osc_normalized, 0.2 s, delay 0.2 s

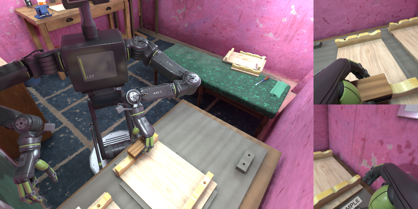R 562 -242 179, 41 30 -86, 83 -50 23, 56, tips 15 11 124, 23 82 125, 7 82 126, -10 40 66, -22 39 60. L 453 95 97, 26 -37 -89, -80 -60 1, 44, tips 12 -15 124, 24 -74 125, 7 -76 125, -10 -43 56, -22 -42 51. Base. Camera 910 17 797, -68 24 -69, 32 95 1

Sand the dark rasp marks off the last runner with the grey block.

[-0.001, -0.004, 0.000, 0.000, 0.000, 0.000, -0.17, 0.000, 0.000, 0.000, 0.000, 0.000, 0.000, 0.000, 0.000, 0.000, 0.000, 0.000, 0.000, 0.000, 0.000, 0.000, -0.075, 0.128, -0.002, 0.000, 0.000, 0.000, 0.40, 0.000, 0.000, 0.000, 0.000, 0.000, 0.000, 0.000, 0.000, 0.000, 0.000, 0.000, 0.000, 0.000, 0.000, 0.000, 0.000, 0.000, 0.000]
